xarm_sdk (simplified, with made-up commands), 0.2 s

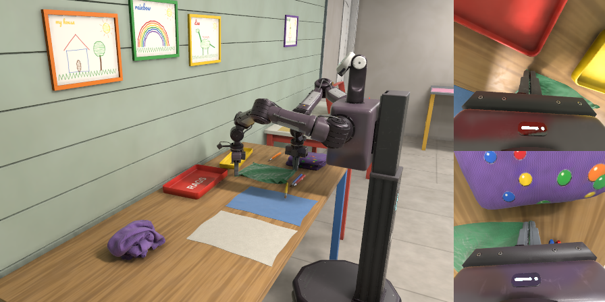R 350 -130 799, 0 0 -100, -100 -4 0, 2. L 583 98 799, 0 0 -100, 45 -89 0, 2. Base. Camera -280 1641 1486, 49 -82 -31, -86 -51 0
right.set_servo_cartesian([349.7, -130.1, 799.4, -180.0, 0.1, -87.8])
right.set_gripper_position(18)
left.set_servo_cartesian([583.4, 97.7, 798.9, -179.8, 0.1, 26.9])
left.set_gripper_position(13)
base.move(0.0, 0.0, 0.0)

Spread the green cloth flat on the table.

right.set_servo_cartesian([346.8, -133.7, 800.7, -180.0, 0.1, -87.8])
right.set_gripper_position(35)
left.set_servo_cartesian([587.1, 103.1, 800.2, -179.7, 0.1, 29.9])
left.set_gripper_position(0)
